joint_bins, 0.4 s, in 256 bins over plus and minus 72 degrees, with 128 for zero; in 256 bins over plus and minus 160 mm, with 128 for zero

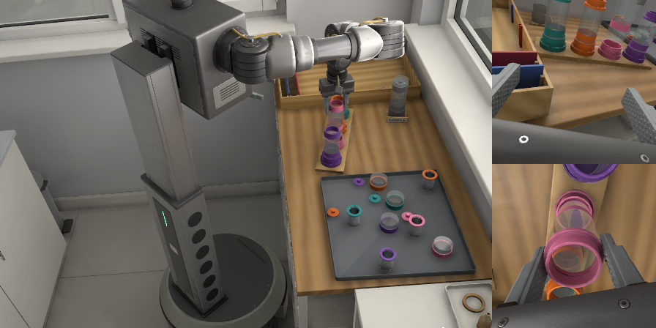R joints 87 32 -111 110 -70 -9 110, 460 -223 180, 0 0 -100, -84 54 0, 55. L joints 4 31 -25 90 -42 17 16, 447 124 113, 38 -91 -17, -92 -39 0, 110. Torso joints 910. Base. Camera -691 -1180 1305, 45 59 -68, 74 -67 -9

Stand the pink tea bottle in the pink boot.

126 127 127 126 129 126 126 103 128 128 128 128 128 128 128 255 128 128 128 128
